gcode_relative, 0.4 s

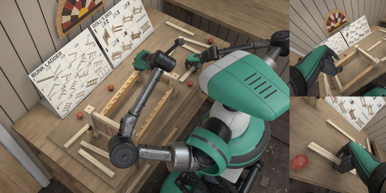R 389 -379 27, 0 0 -100, 100 -6 0, 19, tips 15 23 124, 15 69 126, 7 43 74, -10 41 66, -21 39 60. L 385 67 464, 5 -24 -97, -99 14 -8, 13, tips 15 -27 125, 15 -67 125, 7 -44 74, -10 -40 66, -21 -39 60. Base. Camera -37 678 1320, 34 -47 -82, -81 -58 0

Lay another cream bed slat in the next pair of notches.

T1 G91 G1 X0.0 Y0.0 Z0.0 A0.0 B0.0 C0.0 S7.9
T1 M100 (thumb) 0.1 4.4 0.1
T1 M100 (index) 0.9 -7.4 -0.3
